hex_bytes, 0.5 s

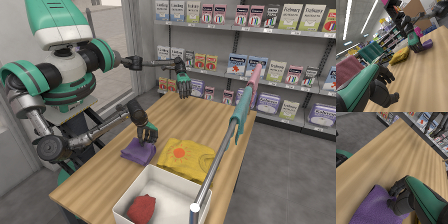R -124 633 705, -15 96 -25, 50 30 81, 9, tips 15 37 123, 21 61 125, 4 61 125, -13 58 122, -28 59 109. L 69 550 1007, 4 91 -42, -11 42 90, 34, tips 14 -23 124, 21 -72 126, 4 -71 126, -13 -72 122, -28 -74 109. Base. Camera 666, -1 55 84, 100 2 0

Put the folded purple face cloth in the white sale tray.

7DB6E66AD7D68027DDFFF8008008008007F08007FF7EF7F97FF7F18028017F4800800800800800800800A56800800800800800800800800800800800800800800800800800800
